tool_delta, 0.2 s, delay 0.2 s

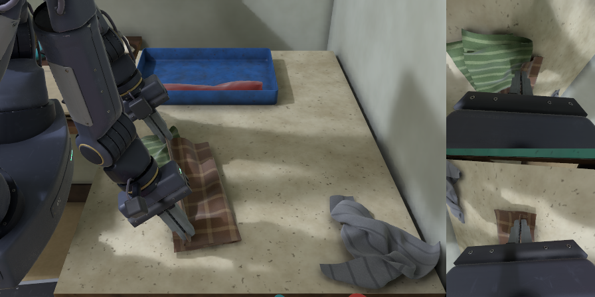R -65 583 560, 48 88 0, -85 47 -25, 3. L -122 550 802, 48 88 -1, 85 -46 25, 2. Base. Camera 611, 0 59 81, 100 0 0

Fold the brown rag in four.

R501507497500500500501 L500495498500500500502
